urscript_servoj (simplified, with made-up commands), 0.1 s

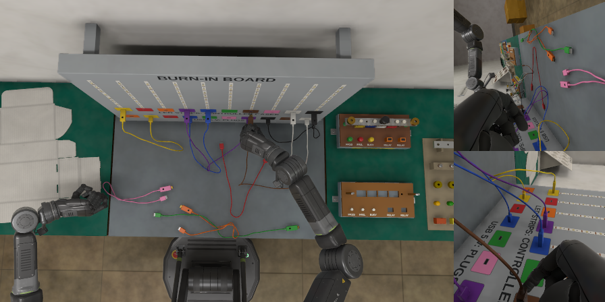R joints 44 36 -46 85 72 -35 -84, 624 -146 184, 81 3 -58, 1 100 6, 5, tips 16 32 124, 15 60 126, 7 45 63, -10 43 55, -22 42 51. L joints -3 53 9 95 112 -76 -141, 410 355 163, 73 -34 -59, 42 91 0, 16, tips 17 -25 106, 17 -69 108, 6 -43 74, -10 -40 66, -21 -39 60. Torso joints 382. Base. Camera 402 -62 1275, 13 -1 -99, 1 -100 1
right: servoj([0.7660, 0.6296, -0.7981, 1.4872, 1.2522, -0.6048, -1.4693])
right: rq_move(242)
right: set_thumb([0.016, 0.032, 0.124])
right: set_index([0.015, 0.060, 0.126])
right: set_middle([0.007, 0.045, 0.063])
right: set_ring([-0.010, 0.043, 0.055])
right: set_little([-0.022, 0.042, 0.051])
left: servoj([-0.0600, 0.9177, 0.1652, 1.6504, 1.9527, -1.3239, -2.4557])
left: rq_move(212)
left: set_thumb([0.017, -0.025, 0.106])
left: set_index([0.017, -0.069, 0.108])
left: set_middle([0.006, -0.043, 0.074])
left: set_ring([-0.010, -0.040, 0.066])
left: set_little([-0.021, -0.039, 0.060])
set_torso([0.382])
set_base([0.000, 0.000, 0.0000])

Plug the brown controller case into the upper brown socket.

right: servoj([0.7631, 0.6327, -0.7973, 1.4938, 1.2484, -0.6049, -1.4639])
right: rq_move(255)
right: set_thumb([0.017, 0.047, 0.120])
right: set_index([0.018, 0.044, 0.120])
right: set_ring([-0.011, 0.044, 0.055])
right: set_little([-0.021, 0.041, 0.051])
left: set_index([0.017, -0.069, 0.107])
left: set_middle([0.006, -0.043, 0.075])
set_base([0.000, 0.000, -0.0001])
